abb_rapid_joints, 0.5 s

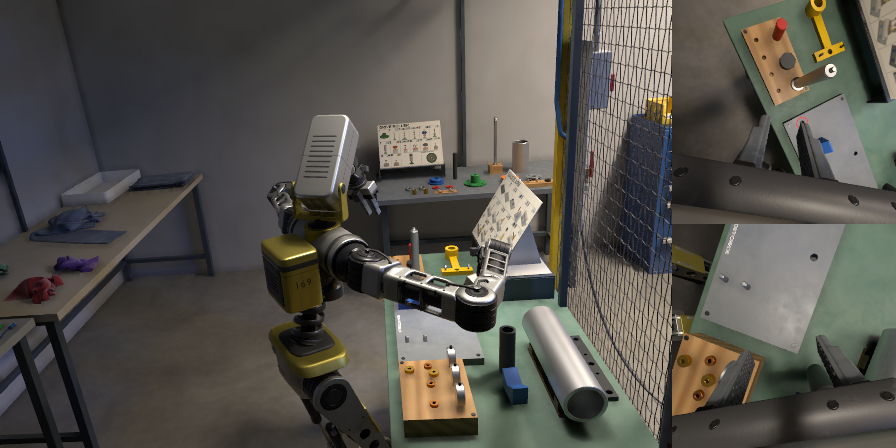R joints 80 71 -81 114 -75 76 -51, 385 -232 972, -2 39 -92, 100 4 0, 72. L joints 75 82 -48 125 87 -96 66, 392 340 1099, 40 0 -91, 39 -91 17, 32. Torso joints 423. Base. Camera -523 -1325 1775, 39 85 -35, 89 -45 -10
T_ROB_R: MoveAbsJ [80.1,70.7,-80.8,114.3,-75.2,76.4,-50.8], vmax, fine, tool0;
T_ROB_R: g_MoveTo 71.9;
T_ROB_L: MoveAbsJ [74.6,81.6,-48.2,125.1,87.2,-95.5,66.2], vmax, fine, tool0;
T_ROB_L: g_MoveTo 31.5;
Set_torso [423.0];
Set_base [0.0,0.0,0.0];

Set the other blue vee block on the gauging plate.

T_ROB_R: MoveAbsJ [76.2,85.7,-80.3,110.5,-78.7,75.3,-50.9], vmax, fine, tool0;
T_ROB_L: MoveAbsJ [74.6,81.5,-48.3,125.1,87.1,-95.6,66.2], vmax, fine, tool0;
